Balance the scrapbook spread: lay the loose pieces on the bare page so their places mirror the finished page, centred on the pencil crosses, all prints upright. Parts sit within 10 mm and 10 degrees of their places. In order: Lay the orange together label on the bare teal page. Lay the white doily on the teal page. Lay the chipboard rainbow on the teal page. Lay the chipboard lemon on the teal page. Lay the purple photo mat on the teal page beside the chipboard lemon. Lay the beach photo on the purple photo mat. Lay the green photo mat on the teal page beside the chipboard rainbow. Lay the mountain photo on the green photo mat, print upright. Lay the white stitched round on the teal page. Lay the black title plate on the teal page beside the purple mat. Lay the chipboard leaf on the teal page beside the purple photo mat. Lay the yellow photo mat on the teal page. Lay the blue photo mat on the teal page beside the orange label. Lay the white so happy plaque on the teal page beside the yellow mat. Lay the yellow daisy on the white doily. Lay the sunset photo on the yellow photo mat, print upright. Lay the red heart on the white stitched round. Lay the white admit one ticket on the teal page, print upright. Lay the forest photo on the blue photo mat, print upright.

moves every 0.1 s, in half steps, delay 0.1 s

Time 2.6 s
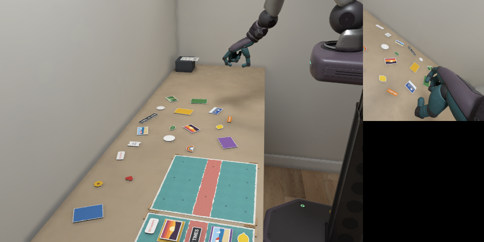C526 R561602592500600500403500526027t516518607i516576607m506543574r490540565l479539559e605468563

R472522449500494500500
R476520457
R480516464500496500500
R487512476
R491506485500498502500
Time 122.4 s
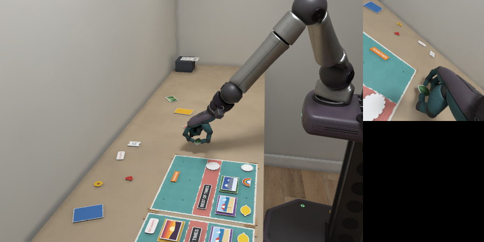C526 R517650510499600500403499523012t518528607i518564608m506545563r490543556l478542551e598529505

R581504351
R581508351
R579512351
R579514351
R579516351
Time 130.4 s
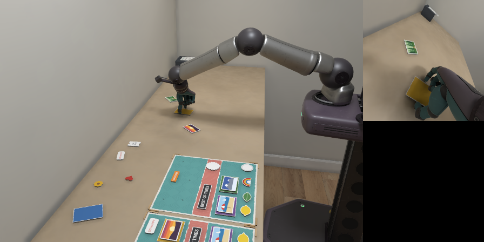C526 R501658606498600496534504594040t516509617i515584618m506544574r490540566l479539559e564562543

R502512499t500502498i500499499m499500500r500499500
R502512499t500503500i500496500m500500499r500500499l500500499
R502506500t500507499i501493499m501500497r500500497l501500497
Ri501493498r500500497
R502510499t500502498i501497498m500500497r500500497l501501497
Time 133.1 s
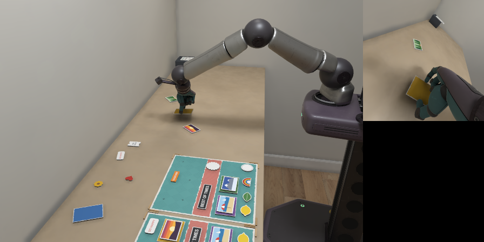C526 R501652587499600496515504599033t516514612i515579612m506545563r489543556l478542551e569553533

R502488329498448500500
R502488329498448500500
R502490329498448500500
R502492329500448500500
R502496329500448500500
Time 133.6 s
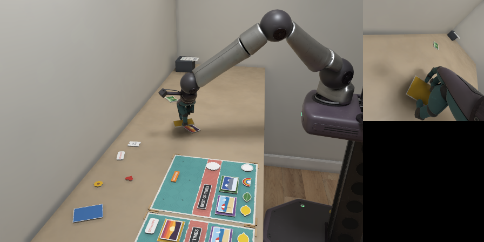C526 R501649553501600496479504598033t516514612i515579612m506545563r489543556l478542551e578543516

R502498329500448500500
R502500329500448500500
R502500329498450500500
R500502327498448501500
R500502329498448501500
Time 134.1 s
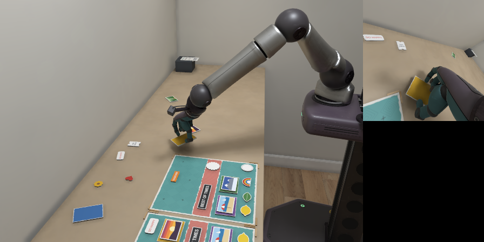C526 R501649517503600497445504584033t516514612i515579612m506545563r489543556l478542551e586541503

R502506329500448502500e519514459
R502506329500448500500
R502510329500448500500
R502510329500448500500
R502510329498450500500
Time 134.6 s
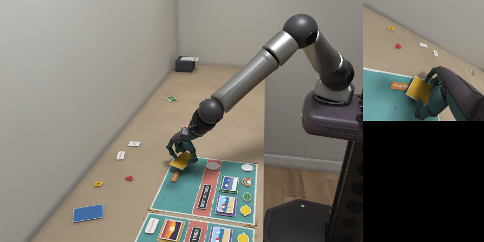C526 R501651482504600498419504558033t516514612i515579612m506545563r489543556l478542551e590544494

R503512332498450500500t499506499i501494498
R502512346498454501500
R502512369500460502500
R502512402500470502500
R504514435498480500500
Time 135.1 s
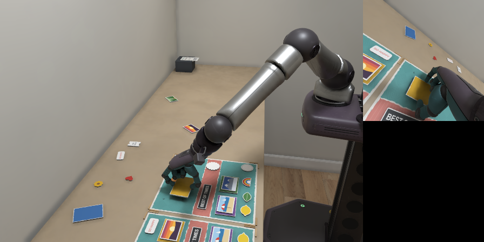C526 R501654451505600499404505529033t515514612i516579612m506545563r489543556l478542551e590553487

R502516468
R501520486
R501520496500498502500
R502516500
R502508500t500503499i500497499
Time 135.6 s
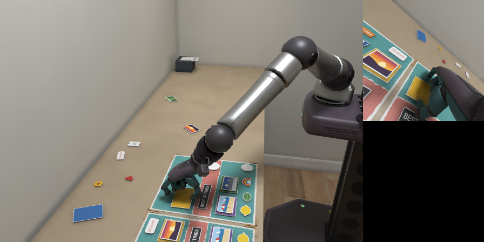C526 R501658444505600499403505522033t515514612i516579612m506545563r489543556l478542551e589558485

Rt500501500i500500501
Rt500498503i500502504
hold
Rt500498503
hold
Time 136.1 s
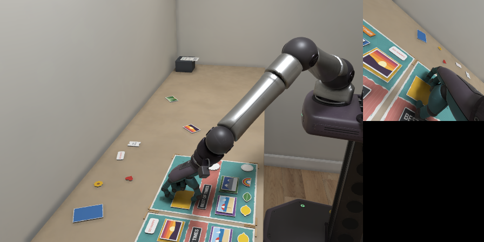C526 R501658444504600499403504522035t515513614i516580615m506545563r489543556l478542551e589558484

R503498503i500502501
R503492503
R503484503
R502474500
R502464500t500499500i500501500m500499503r500499502l500499501
R502454500i500501500m500499507r501497503l501497503
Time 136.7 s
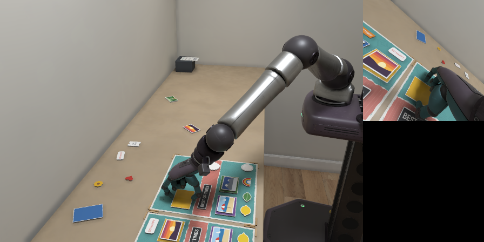C526 R501656444504600499403504522036t515512615i516581616m506545563r489543556l478542551e589557485

R502454500t500498500i500502500m500498508r500498506l500499504
R502456500m500499507r500499504l501499503
R502468500m500500505r500500503l500501504
R501480502r500500502l501499504
Rr500500502l501499504
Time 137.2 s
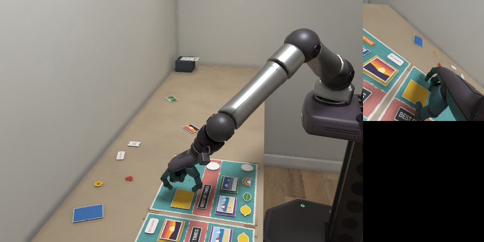C526 R501648444504600499403504522038t515510615i516583616m506543573r490540562l478540556e591553487

Rr500500502
Rr500500502
R504498501r500500502
Rr500500502
B499505501
B499512503
B498522505
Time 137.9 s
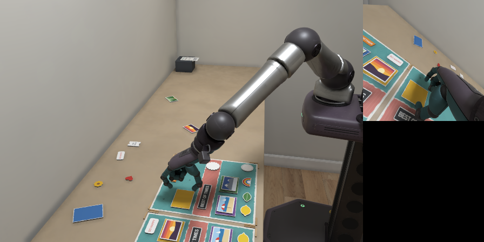C526 R502648444504600499403504522039t515510615i516583616m506544574r490540566l479539559e591552486

B496532507
B495540509
B494547510
B494553512
B493558513
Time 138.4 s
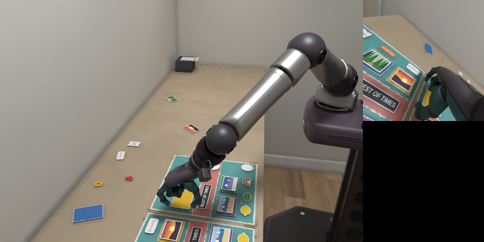C526 R500648423504600499402504519039t515510615i516583616m506544574r490540566l479539559e588552468

B492561514
B492564514
B492565514
B492564514
R501498502 B492562514
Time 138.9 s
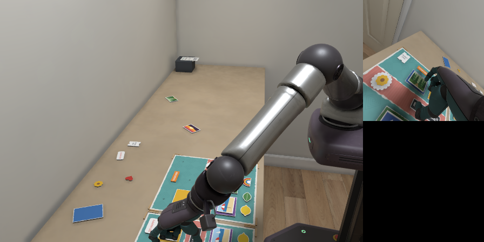C526 R498648384504600499401504515039t515510615i516583616m506544574r490540566l479539559e584552433

B492559513
B493555512
B494549511
B495542510
B496534508
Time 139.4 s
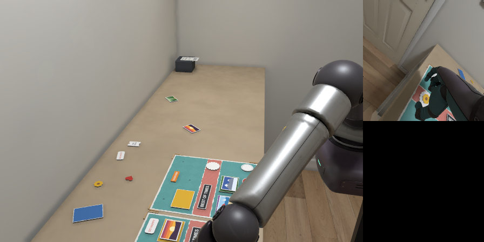C526 R498648347504600500401504510039t515510615i516583616m506544574r490540566l479539559e582552400

B497526506
B498517504
hold
hold
hold
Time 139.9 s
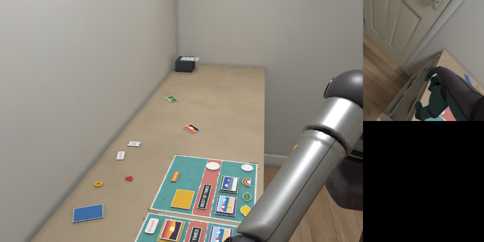C526 R499648332504600500400504508039t515510615i516583616m506544574r490540566l479539559e582552387

hold
hold
hold
hold
hold
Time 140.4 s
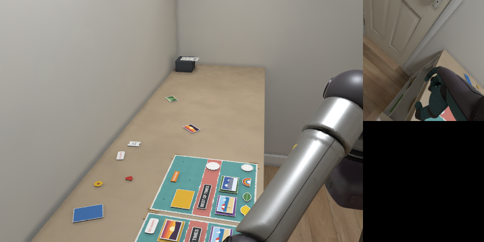C526 R499648333504600500400504508039t515510615i516583616m506544574r490540566l479539559e582552387

R498490508500502500500t500498504i500503505
R491484520498506501500
R471480548494516500500t500498503i500502503
R451484578489528501500t500498501
R430488612485540502500
R415492631482548506500
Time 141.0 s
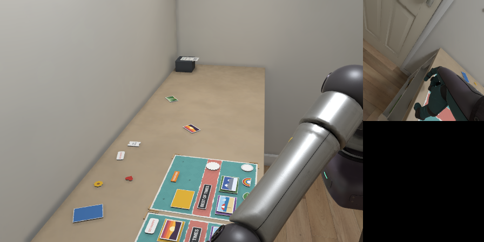C526 R495646338504600497401504515042t515508619i515586620m506544574r490540566l479539559e580550390

R407496646480552507500
R406498650481554510500
R406500652481554510500
R406502652483556512500
R406506652483554512500
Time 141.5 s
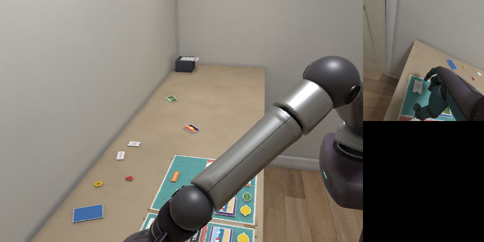C526 R476645366496599484412504548044t515506619i515586620m506544574r490540566l479539559e573548398

R406508650484554515500
R406510650486554515500
R407512648485556517500
R407514648487556517500
R409516646489554518500
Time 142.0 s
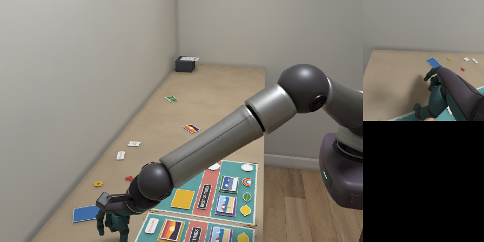C526 R456647396479595477437505577044t515506619i515586620m506544574r490540566l479539559e563555405

R413518639491552518500
R420518628493548519500
R432518607494540515500
R448516584497532512500
R467516556498520508500
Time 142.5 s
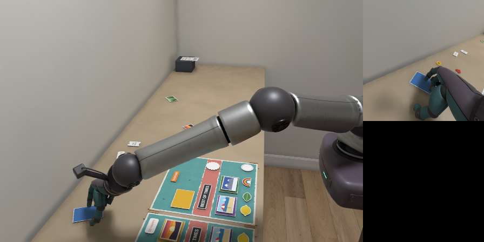C526 R437651423460590482467504594044t515506619i515586620m506544574r490540566l479539559e551571414

R483514533499512506500
R494508515
hold
hold
hold
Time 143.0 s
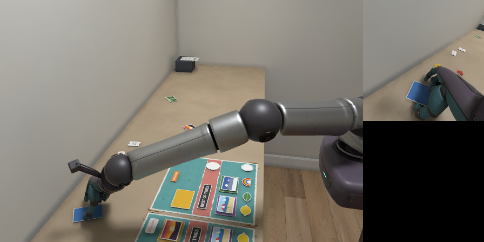C526 R432653431455588485476505597044t515506619i515586620m506544574r490540566l479539559e548579418

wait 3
R504496501
hold
hold
R504498501
hold
hold
R501508502
R501518504
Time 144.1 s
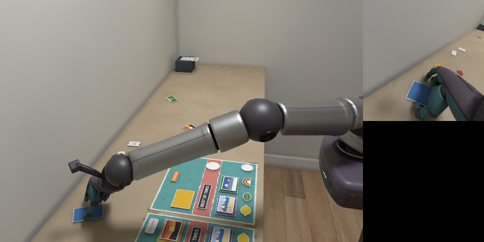C526 R432653431455588485476505597044t515506619i515586620m506544574r490540566l479539559e548578418

R501522504
R501520502t500503497i500497495
R504516501t500504498i500498500
R504516501t500506499i500495500m500500499r500500499l500501499
R504512501t500503494i500497494m500500501r500500501l500500501
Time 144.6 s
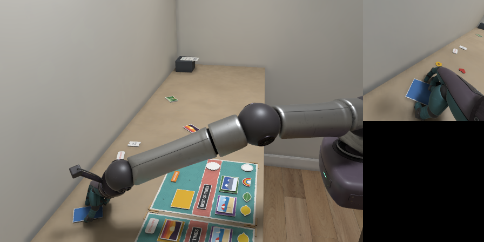C526 R432658431455588485476505597039t515510617i515584618m506544574r490540566l479539559e548581418

R502512500t500502498i500499499m500500501r500500501l500500501
R502512500t500503500i500497499m500500499r500500499l500500499
Rt500507499i500493499m500500497r500500497l501500497
Rt500507498
Rt500504498i500495498m500500497r500500497l501501497
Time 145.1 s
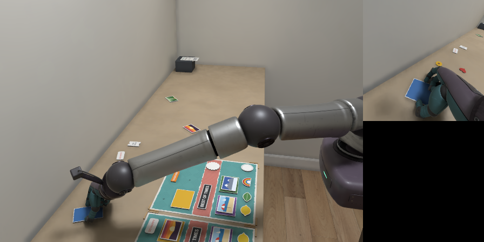C526 R432659431455588485476504597031t516515615i516579615m506544572r490540564l479539558e547583418

R504506501t500501499i500499499m500500497r500500497
Ri500499500m500500497l500500498
R504502501t500502499m500500497r500501498l500501498
Rt499503499i499498500r500501498
R504498501
R504492501i500498499
R504486501
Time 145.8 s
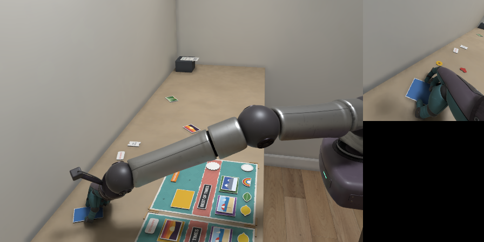C526 R432659431455588485476504597032t515514613i515579613m506544567r490541560l479541554e547583418

R504478501
R502480500t500503499i500497499
Rt500504499m500500499r500501499
Ri500496499m500501498r500501498l500500499
Rt501505499i501495499l500501498
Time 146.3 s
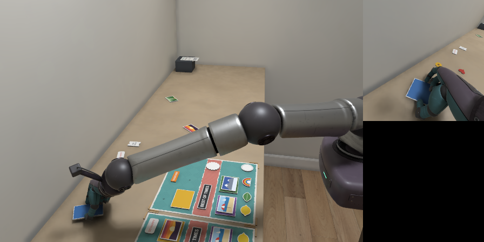C526 R432656431455588485476505597032t515515612i515579613m506544567r490542559l479541554e548581418

Rm500501497r499501498
Rr499501498l500501498
R507490504500498500500
R513478505500496500500m500500499
R529470516500488500500
R555468528500478500500
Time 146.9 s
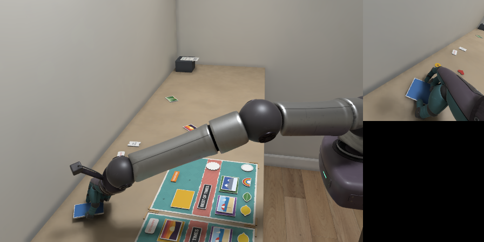C526 R433655431456588484475505597032t516515612i516579613m506545563r490543556l478542551e548579418

R581472545500466500500e541370500
R607476558500456500500e549358519
R625480567500448500500e549360543
R639488572500444500500e548370570
R644492574500442500500
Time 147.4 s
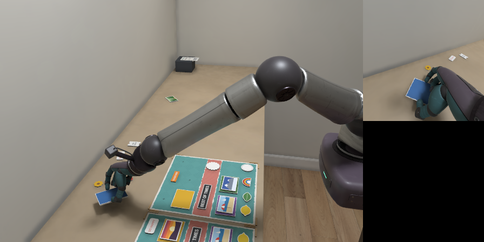C526 R451650441461588473450504587032t516515612i516579613m506545563r490543556l478542551e556554419

R644498574500440500500
R644502574500440500500e536414650
R642504573500440500500e539432663
R641508571498440500500e541450663
R640512568498440500500e544466653
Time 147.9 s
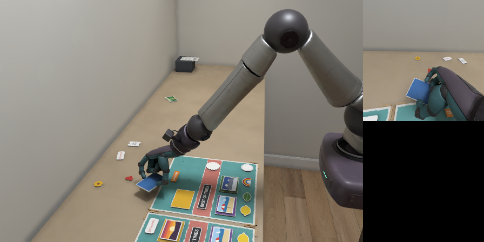C526 R480650456475589461420503559032t516515612i516579613m506545563r490543556l478542551e564534443

R634516567499442498500e538480634
R619518559499448498500e529492604
R597522549499458498500
R565524535498472500500
R538526520
